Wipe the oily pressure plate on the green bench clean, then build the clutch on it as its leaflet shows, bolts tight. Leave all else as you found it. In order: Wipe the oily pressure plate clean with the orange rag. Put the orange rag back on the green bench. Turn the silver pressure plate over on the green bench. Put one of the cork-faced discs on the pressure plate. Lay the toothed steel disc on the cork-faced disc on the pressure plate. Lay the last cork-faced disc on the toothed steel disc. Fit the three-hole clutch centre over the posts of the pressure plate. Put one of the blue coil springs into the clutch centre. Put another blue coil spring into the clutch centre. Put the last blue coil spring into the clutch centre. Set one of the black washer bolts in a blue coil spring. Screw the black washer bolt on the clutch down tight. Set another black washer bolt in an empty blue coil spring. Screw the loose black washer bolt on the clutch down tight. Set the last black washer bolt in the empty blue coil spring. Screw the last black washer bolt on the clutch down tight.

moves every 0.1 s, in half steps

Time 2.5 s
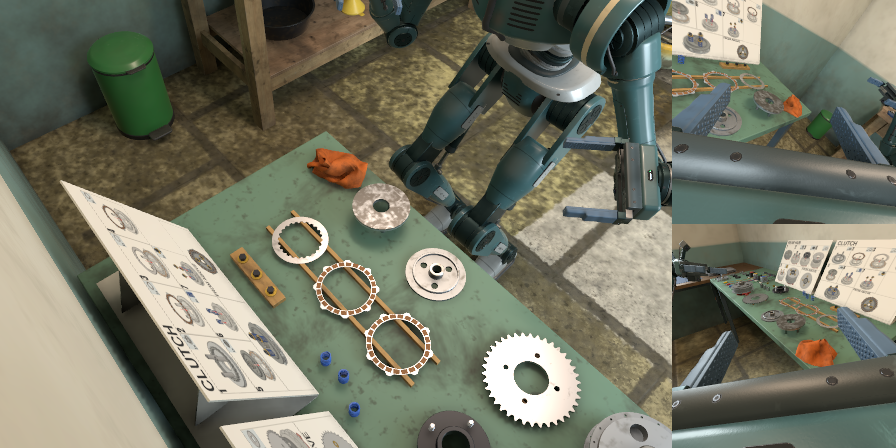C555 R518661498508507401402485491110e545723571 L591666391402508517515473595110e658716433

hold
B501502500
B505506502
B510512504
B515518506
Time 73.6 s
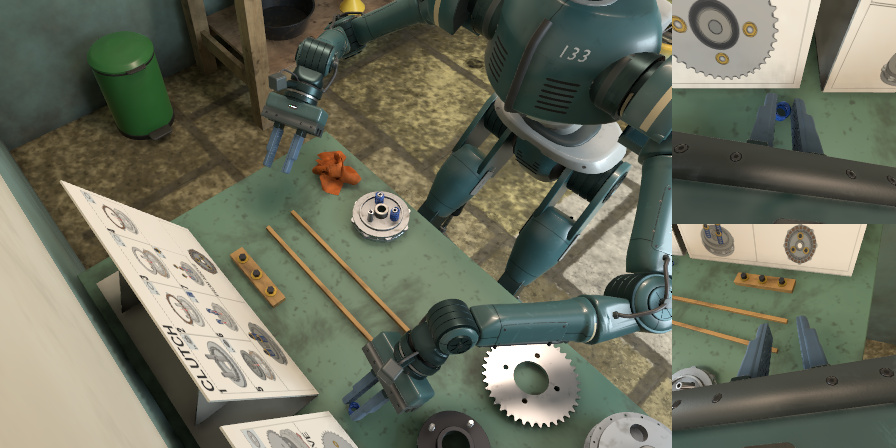C555 R472694421465560428410500543028e507697525 L507718314438572469456500590017e615683344

L501480506500502500500
L502462520500508500500
L504458549500520500500
L505470579500534500500
L509476604500546500500
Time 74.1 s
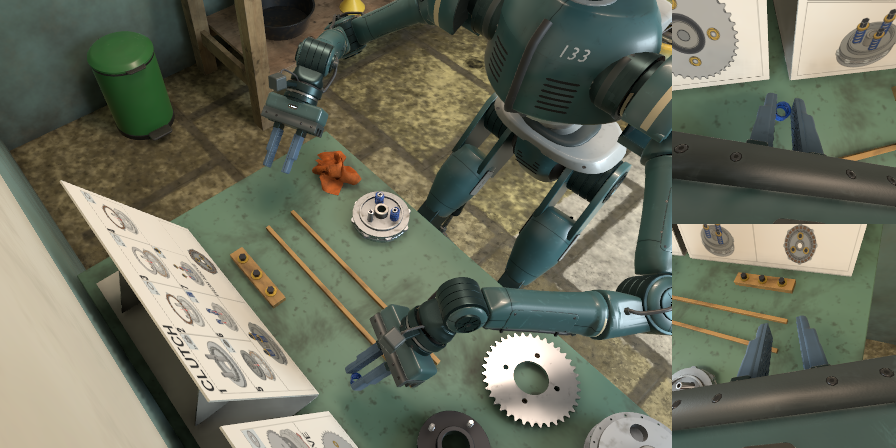C555 R472694421465560428410500543028e507697525 L508710326433572480472500596017e618682343

L511476624501556502500
L512476633501560502500
L514478636502560499500
L516482635502560499500
L516482635501560502500
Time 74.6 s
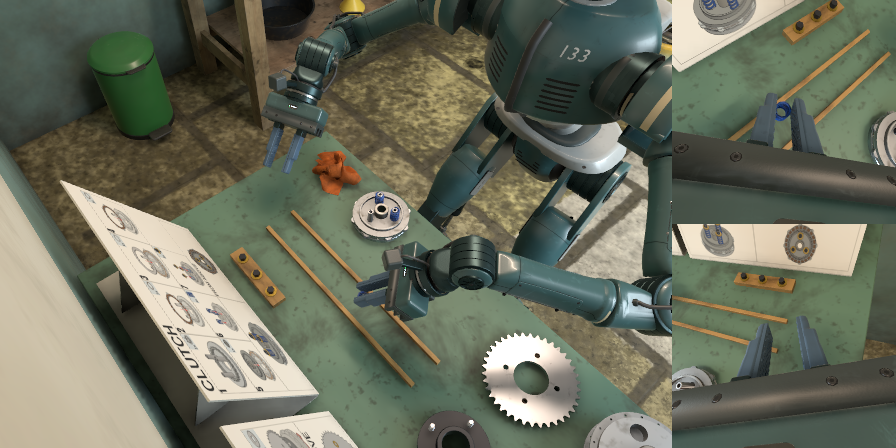C555 R472694421465560428410500543028e507697525 L511704360432571518524499597017e621681342

L516484635501560502500
L516486635501560502500
L518490636500560500500
L520492630500558500500
L519494617501552502500
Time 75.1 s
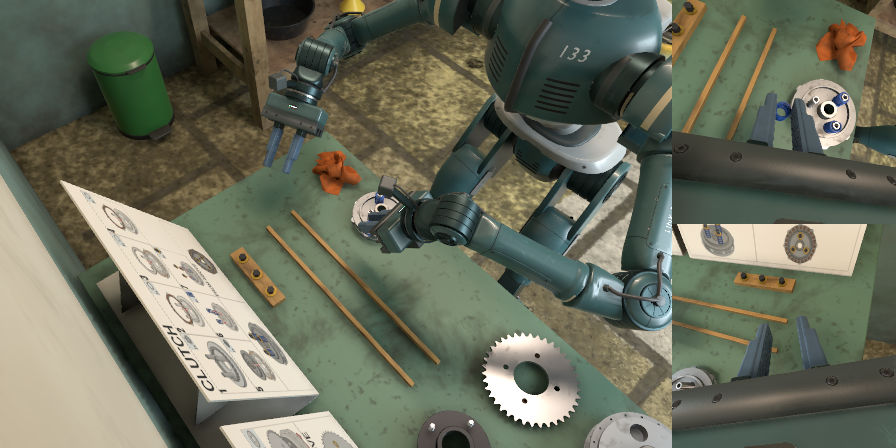C555 R472694421465560428410500544028e507697525 L515701395450570550570499571017e612683345

L516500597503544501500
L511512566502530499500
L505522536500518500500
L502520515
hold
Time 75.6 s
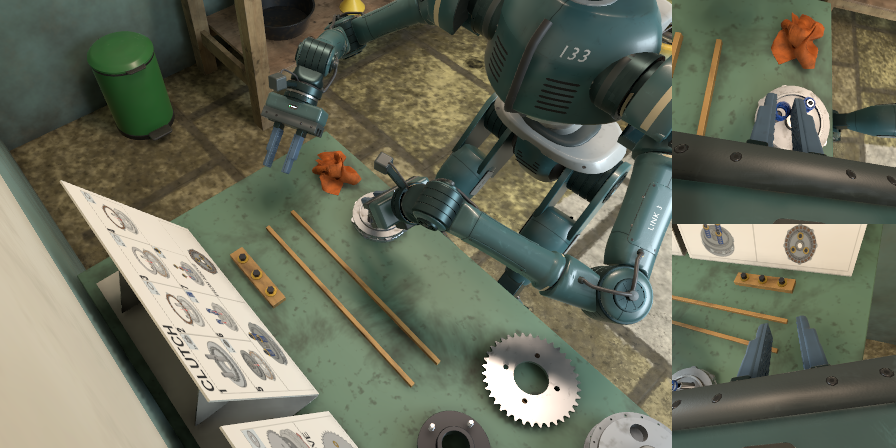C555 R472694421465560428410500543028e507697525 L517704408461570560583499556017e606685349

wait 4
L501498497
hold
L499500498
hold
hold
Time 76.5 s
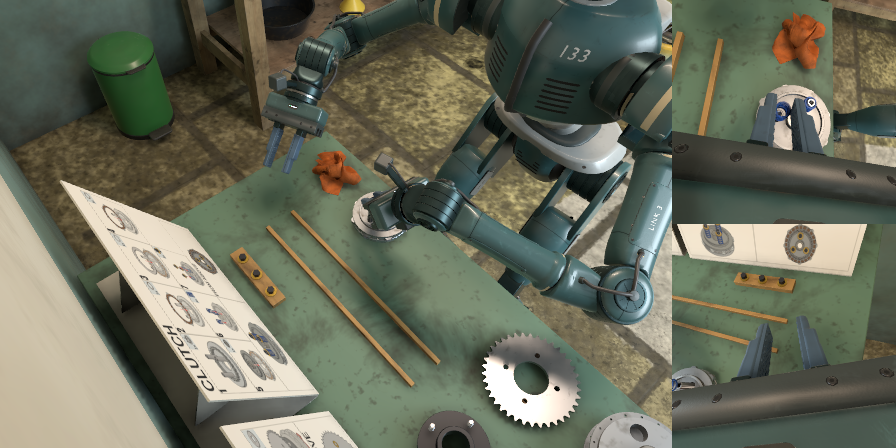C555 R472694421465560428410500543028e507697525 L517704407460570560582499557017e606685349

L499502503497500502500
L498506504494500501500
L498510504494500501500
L498514501
L500522500
